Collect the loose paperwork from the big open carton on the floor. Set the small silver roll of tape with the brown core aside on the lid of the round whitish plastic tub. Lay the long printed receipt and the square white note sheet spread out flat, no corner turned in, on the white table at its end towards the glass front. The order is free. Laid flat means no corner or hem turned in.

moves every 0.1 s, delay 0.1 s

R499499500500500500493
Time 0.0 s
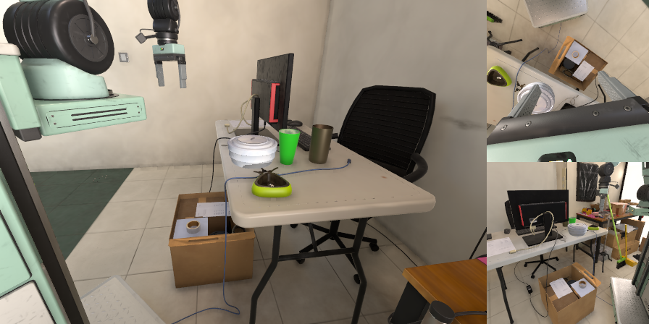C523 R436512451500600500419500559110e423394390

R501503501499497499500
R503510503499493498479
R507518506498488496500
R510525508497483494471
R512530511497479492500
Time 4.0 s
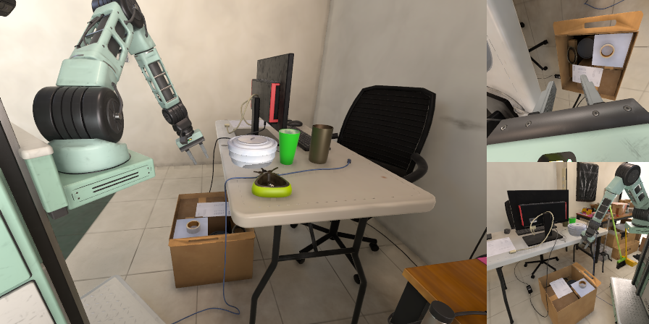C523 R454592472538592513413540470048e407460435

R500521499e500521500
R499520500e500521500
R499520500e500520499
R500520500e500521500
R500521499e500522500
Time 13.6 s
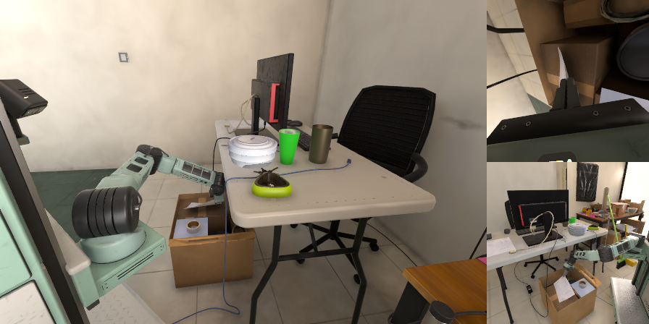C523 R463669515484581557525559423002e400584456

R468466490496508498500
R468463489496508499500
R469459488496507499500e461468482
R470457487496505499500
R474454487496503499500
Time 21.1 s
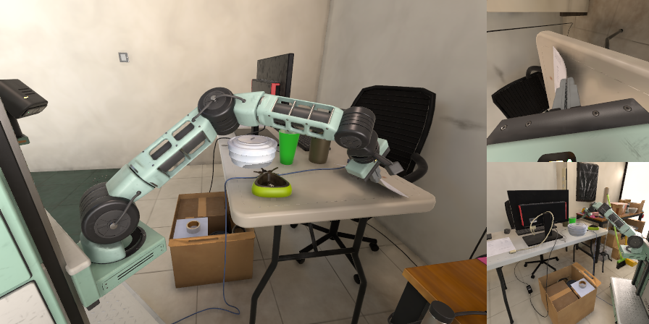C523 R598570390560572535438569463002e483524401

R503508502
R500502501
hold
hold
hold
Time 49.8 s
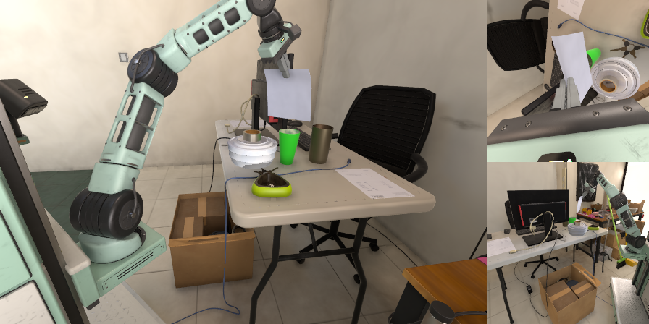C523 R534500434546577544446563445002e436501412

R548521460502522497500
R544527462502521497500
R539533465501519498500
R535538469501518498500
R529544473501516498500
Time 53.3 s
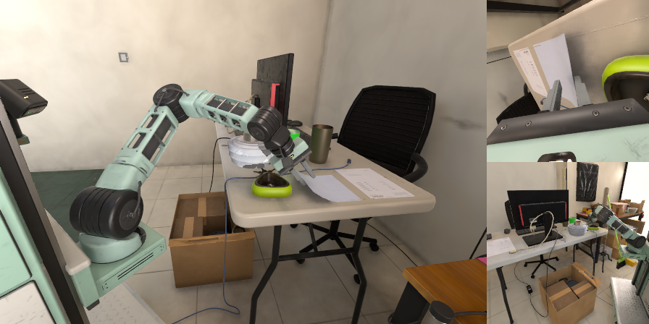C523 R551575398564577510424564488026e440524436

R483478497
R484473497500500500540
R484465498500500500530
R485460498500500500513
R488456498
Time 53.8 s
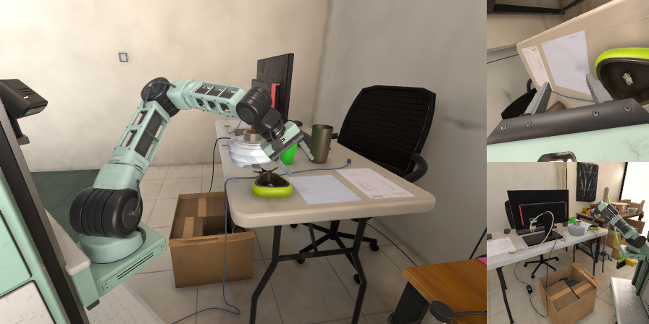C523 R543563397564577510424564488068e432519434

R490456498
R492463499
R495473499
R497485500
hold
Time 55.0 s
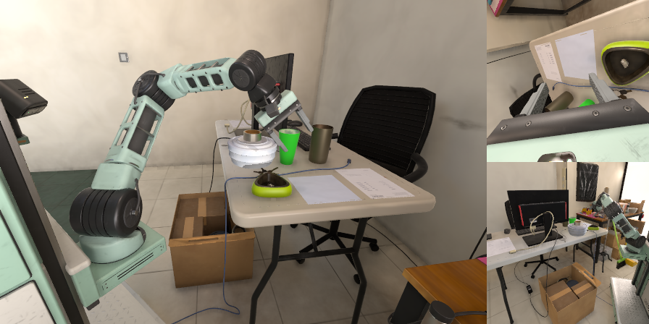C523 R539542396563577510424564488078e428514430

hold
hold
hold
hold
hold
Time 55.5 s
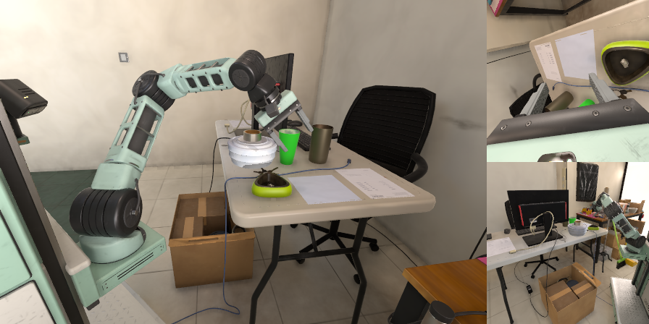C523 R539542396564577510424564488078e428514430

done
